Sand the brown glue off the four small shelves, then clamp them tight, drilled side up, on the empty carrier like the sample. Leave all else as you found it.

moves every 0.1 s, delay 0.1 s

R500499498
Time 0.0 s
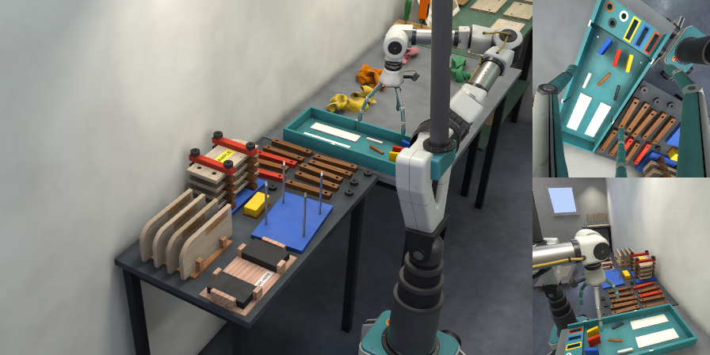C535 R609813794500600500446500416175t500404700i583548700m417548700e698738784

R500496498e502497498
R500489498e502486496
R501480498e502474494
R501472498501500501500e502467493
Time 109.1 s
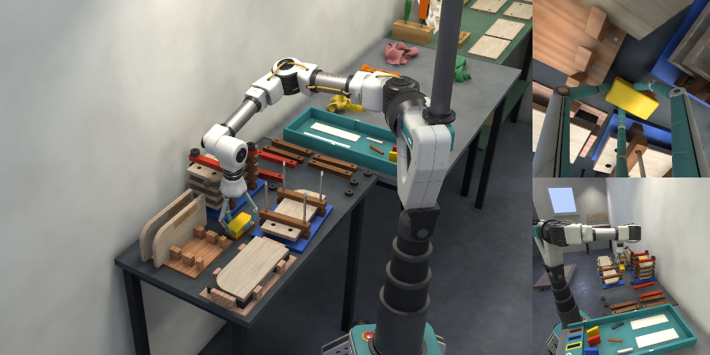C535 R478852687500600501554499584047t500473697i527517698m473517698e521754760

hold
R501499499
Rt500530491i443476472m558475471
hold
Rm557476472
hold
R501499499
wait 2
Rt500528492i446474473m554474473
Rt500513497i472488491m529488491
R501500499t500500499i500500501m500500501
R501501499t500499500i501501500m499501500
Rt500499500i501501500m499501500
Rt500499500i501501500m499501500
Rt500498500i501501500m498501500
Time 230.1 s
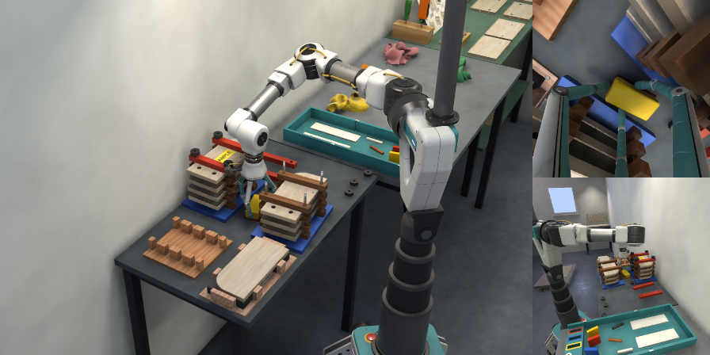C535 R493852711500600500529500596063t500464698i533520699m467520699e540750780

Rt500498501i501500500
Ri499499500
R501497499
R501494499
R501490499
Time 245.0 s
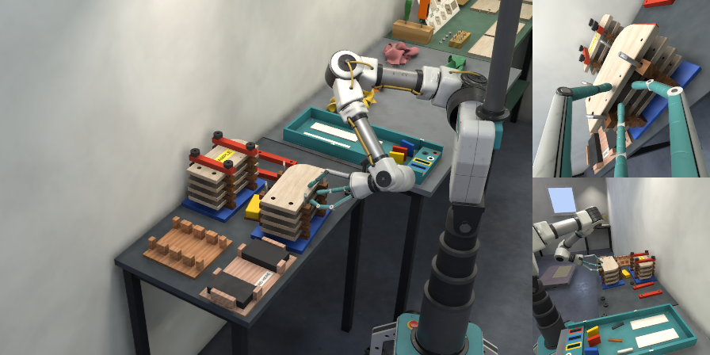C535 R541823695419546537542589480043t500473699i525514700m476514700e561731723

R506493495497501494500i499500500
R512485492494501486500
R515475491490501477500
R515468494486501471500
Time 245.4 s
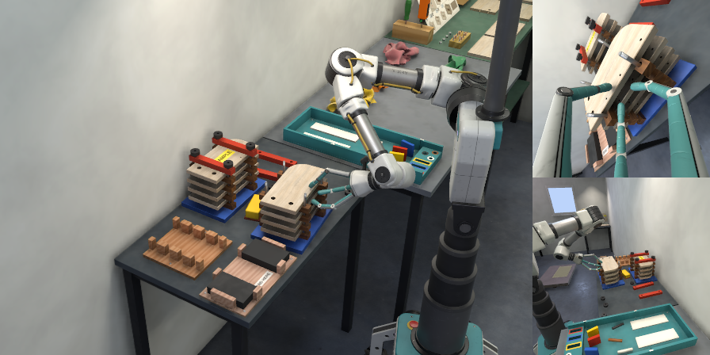C535 R543821693425555536550583476042t500473699i524513699m476514700e563726731

R511460498484500467500
R507454501483498465500
R502449503486494469500
R499448506490489476500
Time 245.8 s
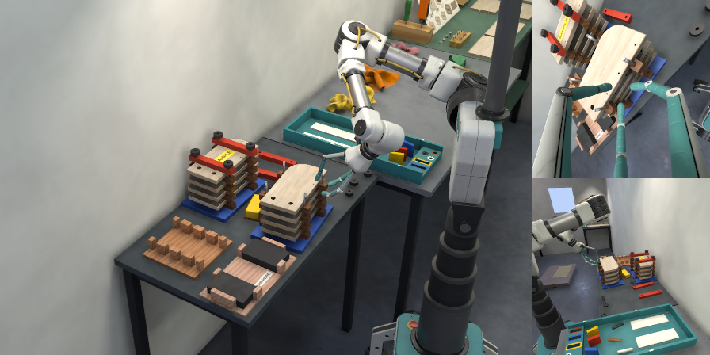C535 R549809692453585524577553465042t500473699i524513699m476514700e575716761

R495457514495485484500
R492470524499481489500e534500546
R486490538501479492500e536511549
R482507549502479494500e538521551
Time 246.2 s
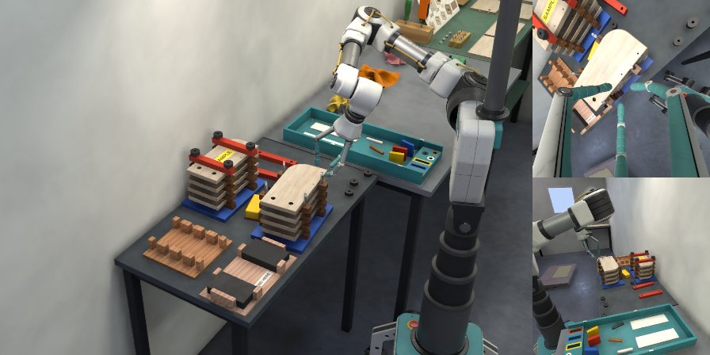C535 R548796698468594512592534478042t500473699i524513699m476514700e586716778

R480520557502479494500e540530551
R478525561502478495500e541530545
R478527563502477494500
R477527565502477495500
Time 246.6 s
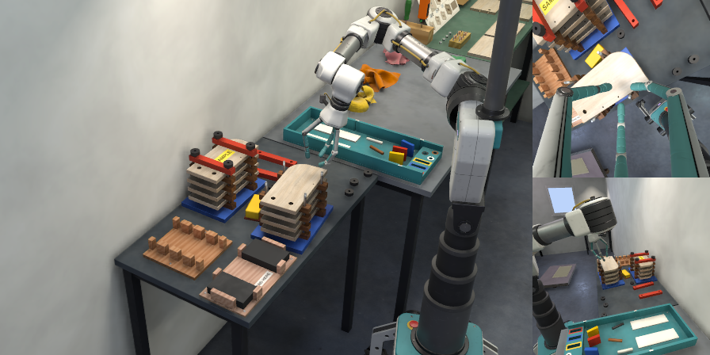C535 R540803717473596506596527503042t500473699i524513699m476514700e600726794

R477527565502477495500
R477527563503478495500
R477527562503478495500
R477526560503478495500
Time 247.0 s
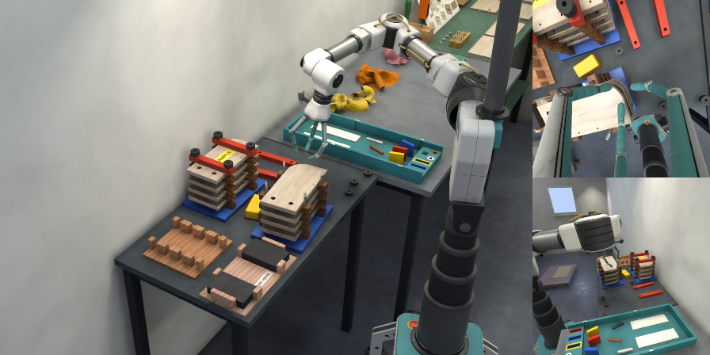C535 R532813740479598501594519529042t500473699i524513699m476514700e609735802

R478526561502478495500
R478526561502478495500e505513504
R478526561502478495500
R477526561503478495500
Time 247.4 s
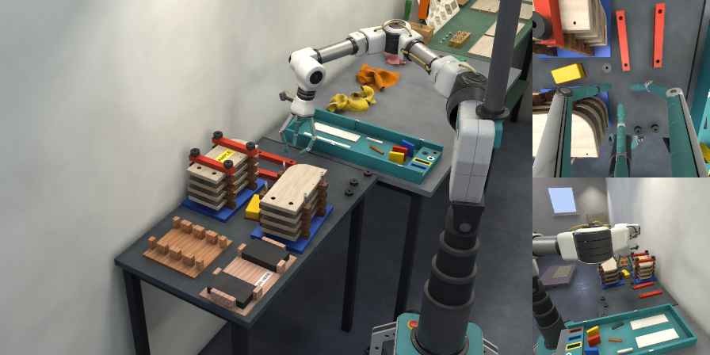C535 R524823761486599499584512553042t500473699i524513699m476514700e612740804

R477526562503478495500
R477528563503477494500
R478530558503477495500
R481532549502478495500
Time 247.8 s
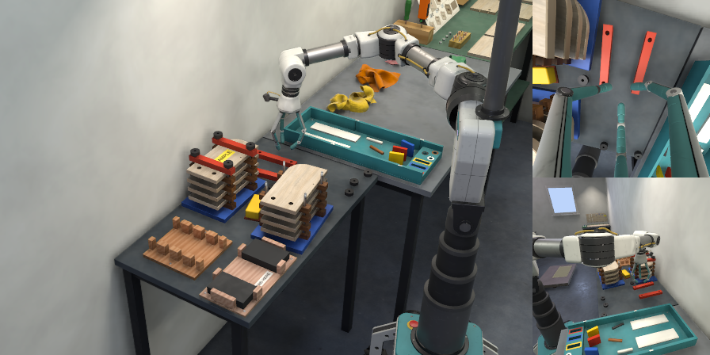C535 R516833783494600498567505574042t500473699i524513699m476514700e605746801

R487532535502481496500
R492530522502485497500
R496520511502491499500
R499509504
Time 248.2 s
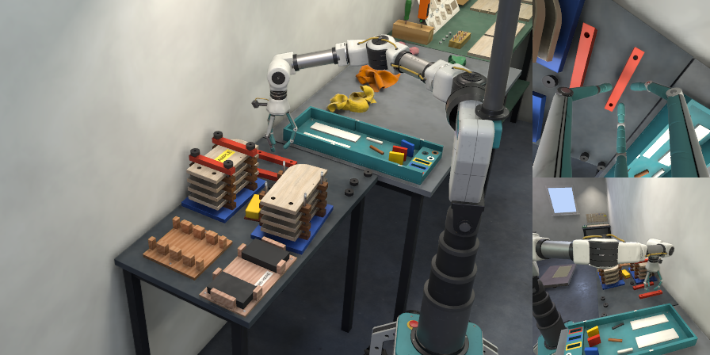C535 R511844795500600499550501587042t500473699i524513699m476514700e599752796

hold
hold
hold
hold
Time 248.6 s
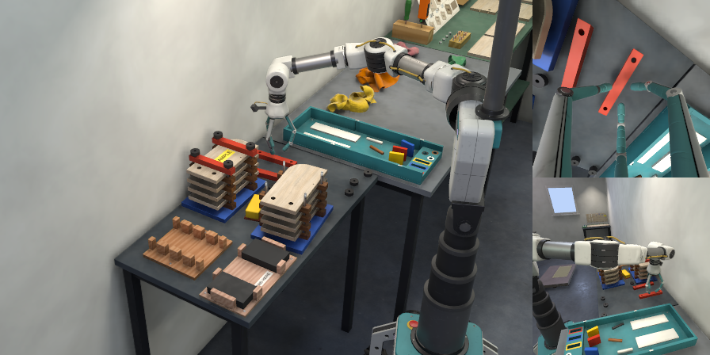C535 R511846796499600500548500587042t500473699i524513699m476514700e599752796

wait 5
R501503498
R501510498500499500500
R501517498
R501521499t500502500i498499500m502499500
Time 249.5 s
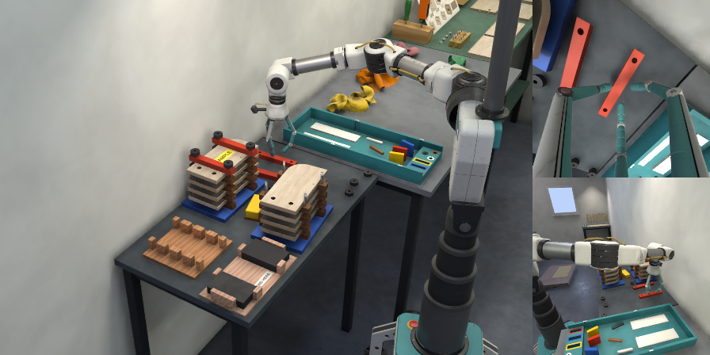C535 R511849796500600500548500588042t500473699i524513699m476514700e598753796

R501519499t500508500i493496500m507496500
R501514499t500512500i490494500m510494500
Rt500503500i499500500m501499500
Rt500505497i494495497m506495497
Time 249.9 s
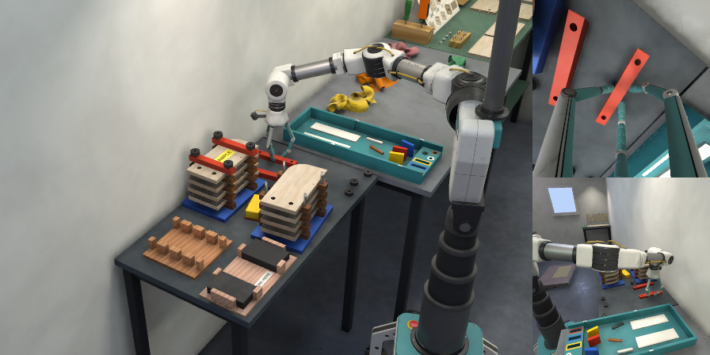C535 R511854796499600500548501588030t500478700i517512700m482512700e598756795

R502500499t500513494i486489493m514489493
R501495499t500518493i480485491m520486491
R501482499i484486493m516487493
R501466498t500521494i488485495m511486495
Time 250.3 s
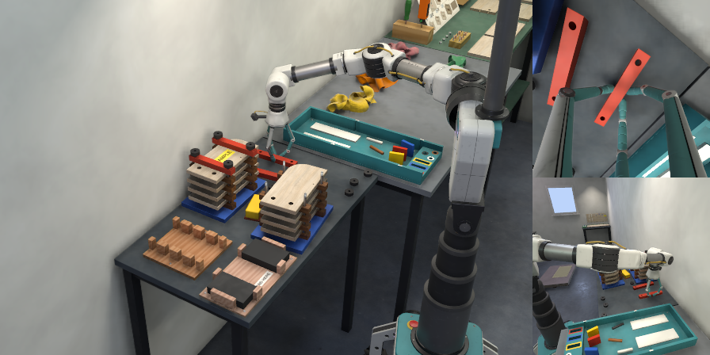C535 R511853796500600500548500588020t500478698i509510696m491510696e598756795

R503450494t500519494i492486496m507486496
R504440488i493485495m507485496e507471506
R508443475i493484495m506484496
R513452462500499499500i486488494m514488494
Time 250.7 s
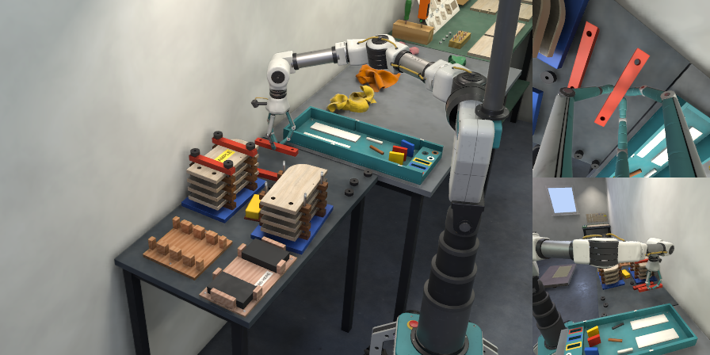C535 R512835793499600500548501588020t500478698i509509697m490509697e601746798

R517464449
R519470441500499499500
R521473437500499499500i490488494m511488494
R521474436
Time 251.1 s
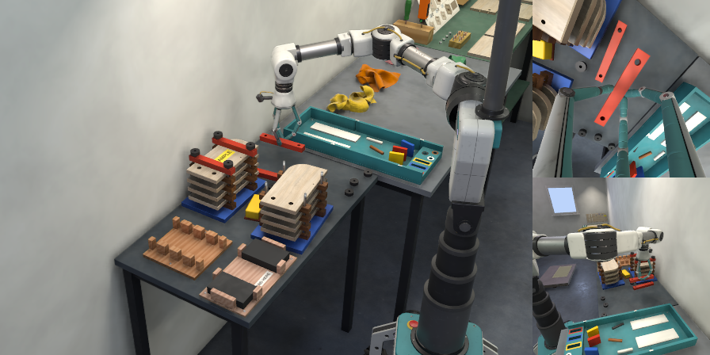C535 R518824774500600500547500588017t500478698i506510696m494510696e603740799

R521475436500499500500i492487495m509487495
R521475435500499500500e494487495
R522474433e491486492
R523473431499498499500e487485489
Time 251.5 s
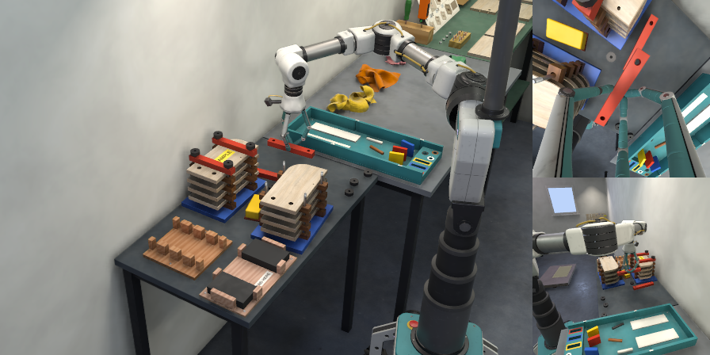C535 R526816752499600501546500589017t500478698i506509696m494509696e602735798

R522474432i493486495m508486494e485485487
R521475436
R518478446
R515482456500499500500i489489494m510488494
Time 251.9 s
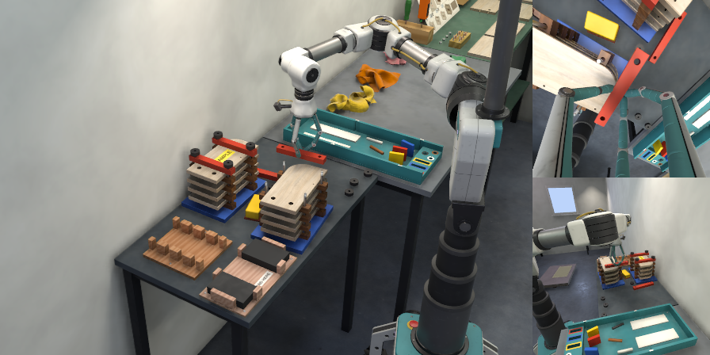C535 R533808730500600500544500590017t500478698i506509696m494509696e596730792

R510488473
R505494486
hold
hold
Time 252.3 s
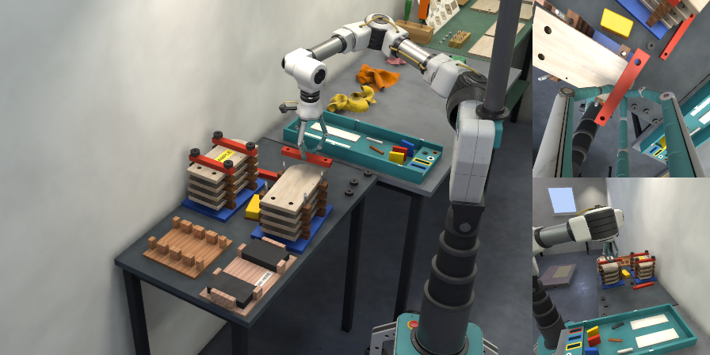C535 R535805723500600501544500590017t500478698i506510696m494509696e594728790

Ri491488495
R501499499
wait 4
R498499494499500500500
R495500489497500501500
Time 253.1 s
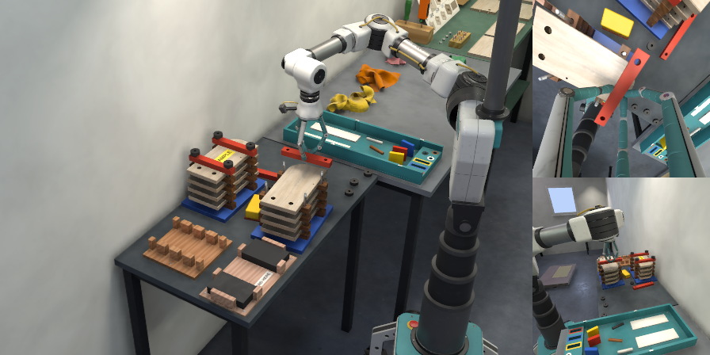C535 R535805723500600500544500590017t500478698i506510696m494509696e593729790

R493502485497499502500
R493504485497499502500
R496505489
R498507493
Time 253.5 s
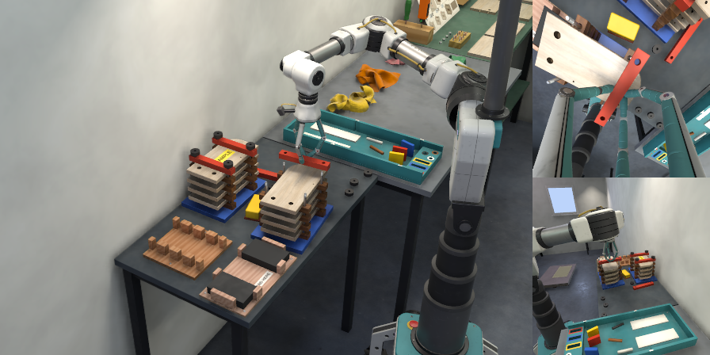C535 R533806719498600497543504590017t500478698i506510696m494509696e591730788

R500512496
R501517498t500515496i493490496m508491496
R501519499t500505499i498497499m503497499
R501518499t500499500i501500500m499500500
